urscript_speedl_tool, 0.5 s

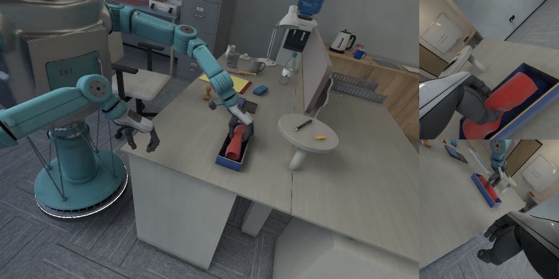R -143 473 515, -1 100 0, 100 1 9, 30, tips 15 24 125, 21 70 126, 4 70 125. L 195 503 668, 4 100 -1, -95 4 32, 28, tips 15 -24 125, 21 -67 126, 4 -67 125. Base. Camera 561, 10 62 78, 99 -16 0

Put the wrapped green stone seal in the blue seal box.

speedl(in_tool([0.000, 0.000, 0.000, 0.00, 0.00, 0.00]), a=5) # right
rq_move(174) # right
set_thumb([0.000, 0.000, 0.000]) # right
set_index([0.000, 0.000, 0.000]) # right
set_middle([0.000, 0.000, 0.000]) # right
speedl(in_tool([0.000, 0.003, 0.044, 0.00, 0.00, 0.00]), a=5) # left
rq_move(222) # left
set_thumb([0.000, 0.002, 0.000]) # left
set_index([0.000, 0.000, 0.000]) # left
set_middle([0.000, 0.000, 0.000]) # left
set_base([0.000, 0.000, 0.000])
